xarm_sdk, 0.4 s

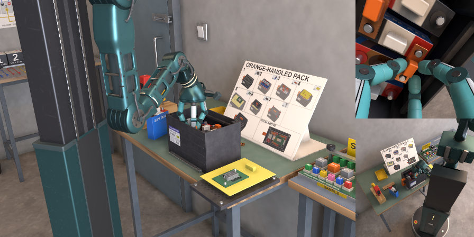R 168 280 130, -4 -6 -100, -57 -82 7, 17, tips 0 -21 153, 12 7 153, -13 8 152. Base. Camera 614 -888 630, -37 86 -35, 93 37 -7
arm.set_servo_cartesian([168.0, 279.8, 129.8, 176.0, 0.0, -35.1])
arm.set_gripper_position(98)
arm.move_thumb(0.0, -21.4, 153.2)
arm.move_index(11.7, 6.7, 153.0)
arm.move_middle(-13.4, 7.8, 152.3)
base.move(0.0, 0.0, 0.0)

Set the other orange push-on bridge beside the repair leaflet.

arm.set_servo_cartesian([166.4, 278.7, 129.7, 175.9, 0.0, -35.1])
arm.set_gripper_position(117)
arm.move_thumb(0.0, 10.9, 133.2)
arm.move_index(-23.4, -13.2, 121.4)
arm.move_middle(22.4, -12.9, 122.5)
